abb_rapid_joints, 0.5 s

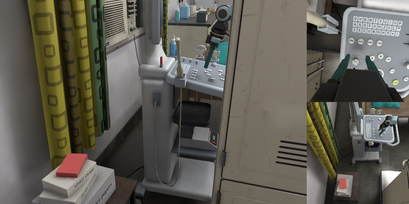R joints 109 50 84 106 -48 61 -16, 497 -532 483, 26 1 -97, 5 -100 1, 50. Torso joints 558. Camera 364 722 851, 28 -86 -42, -95 -30 -1
MoveAbsJ [109.1,49.5,83.5,105.6,-47.7,60.6,-15.6], vmax, fine, tool0;
g_MoveTo 49.6;
Set_torso [558.1];

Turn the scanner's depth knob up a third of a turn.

MoveAbsJ [108.9,50.6,77.7,111.0,-52.5,57.8,-14.1], vmax, fine, tool0;
